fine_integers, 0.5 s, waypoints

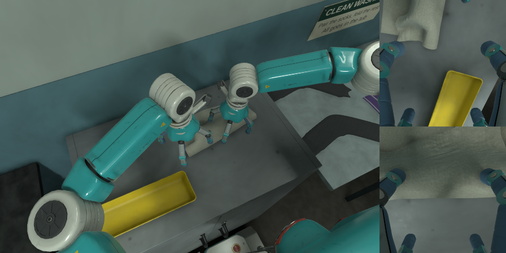R 501 -61 74, 1 2 -100, -70 -72 -2, 112, tips 0 -63 123, 63 0 123, 0 62 123, -62 0 124. L 461 110 168, 0 -14 -99, -45 -88 13, 115, tips 0 64 124, 64 0 123, 0 -64 123, -64 0 123. Camera 176 240 771, 46 -22 -86, -41 -91 2
50107,-6082,7364,-28953,11716,16,11153,0,-6273,12349,6254,0,12317,0,6220,12344,-6212,0,12353,46125,11030,16754,29214,-7034,452,11464,0,6406,12355,6377,0,12336,0,-6399,12330,-6353,0,12340

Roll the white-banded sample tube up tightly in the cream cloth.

50089,-6083,6380,-28955,11715,7,11195,0,-6289,12344,6239,0,12348,0,6255,12337,-6246,0,12346,46135,11040,16748,29214,-7033,452,11463,0,6398,12359,6413,0,12328,0,-6433,12322,-6389,0,12331
